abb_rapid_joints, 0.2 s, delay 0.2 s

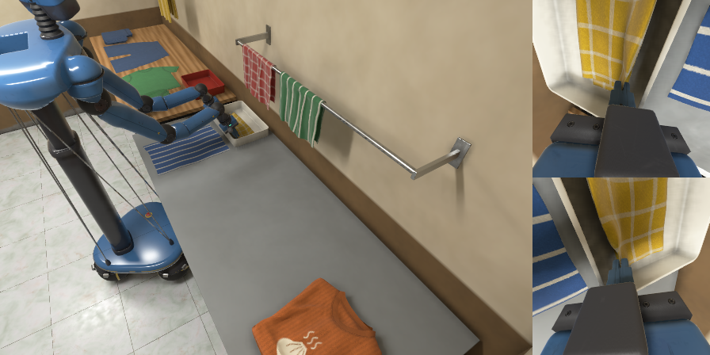R joints -16 34 61 -7 -71 -73, 703 -63 48, 42 0 -91, 91 0 42, 3. L joints -4 30 69 -2 -73 -85, 703 177 49, 42 0 -91, -91 0 -42, 3. Torso joints 677. Base. Camera 129 -1434 1133, 35 62 -70, 87 -50 -1
T_ROB_R: MoveAbsJ [-16.1,33.7,61.5,-7.0,-71.5,-73.0], vmax, fine, tool0;
T_ROB_R: g_MoveTo 2.8;
T_ROB_L: MoveAbsJ [-4.2,29.5,68.6,-2.0,-73.4,-85.3], vmax, fine, tool0;
T_ROB_L: g_MoveTo 2.6;
Set_torso [676.9];
Set_base [0.0,0.0,0.0];

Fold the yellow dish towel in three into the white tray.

T_ROB_R: MoveAbsJ [-16.1,33.8,60.9,-7.0,-71.1,-73.0], vmax, fine, tool0;
T_ROB_R: g_MoveTo 16.8;
T_ROB_L: MoveAbsJ [-4.2,29.6,67.9,-2.0,-72.9,-85.3], vmax, fine, tool0;
T_ROB_L: g_MoveTo 16.6;
Set_base [-0.2,0.0,0.0];
